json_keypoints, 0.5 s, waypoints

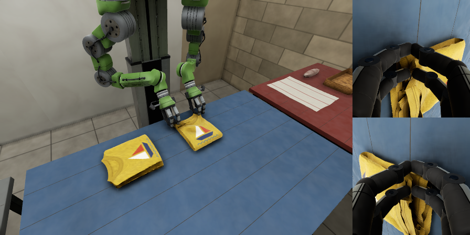R 365 -81 32, 67 3 -74, -74 -3 -67, 0, tips 18 -4 147, 18 5 147, -18 7 144, -18 -8 145. L 357 95 32, 67 4 -74, 74 3 67, 0, tips 18 5 146, 18 -5 148, -18 -7 144, -18 8 144. Base. Camera 872 -390 612, -63 40 -67, 52 86 2
{"right": {"points": [284.7, -85.0, 120.6, 372.5, -80.8, 38.3, 357.6, -81.5, 24.9], "thumb": [18.3, -4.4, 146.6], "index": [18.4, 4.9, 147.1], "middle": [-18.4, 7.1, 144.1], "ring": [-18.4, -8.1, 145.1]}, "left": {"points": [276.5, 90.9, 121.2, 364.2, 95.5, 38.7, 349.3, 94.8, 25.3], "thumb": [18.1, 4.5, 146.3], "index": [18.4, -4.7, 147.6], "middle": [-18.4, -7.3, 144.0], "ring": [-18.4, 8.4, 144.5]}, "base": [0.0, 0.0, 0.000]}

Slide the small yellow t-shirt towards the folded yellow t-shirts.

{"right": {"points": [283.4, -85.5, 123.7, 381.8, -80.8, 51.0, 345.8, -82.5, 18.4], "thumb": [18.4, -23.4, 146.2], "index": [18.4, 23.2, 146.0], "middle": [-18.4, 23.6, 146.7], "ring": [-18.4, -24.7, 145.9]}, "left": {"points": [274.2, 91.0, 124.7, 372.3, 96.1, 51.7, 336.6, 94.5, 19.5], "thumb": [18.2, 22.8, 146.1], "index": [18.4, -22.5, 146.3], "middle": [-18.4, -25.3, 146.8], "ring": [-18.4, 25.1, 146.2]}, "base": [0.1, 0.0, 0.000]}
